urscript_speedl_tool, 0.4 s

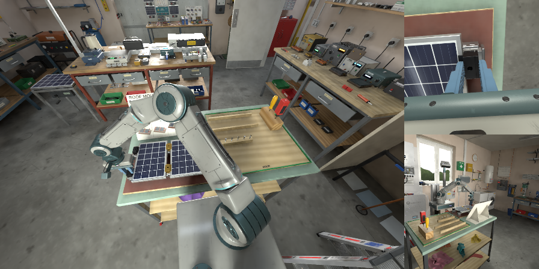R -372 638 303, 1 100 0, -99 1 -14, 22. Base. Camera 738, 0 76 65, 100 0 0

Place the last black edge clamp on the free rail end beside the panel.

speedl(in_tool([-0.001, -0.002, 0.009, 0.00, 0.00, 0.00]), a=5)
rq_move(254)
set_base([0.000, 0.000, 0.000])
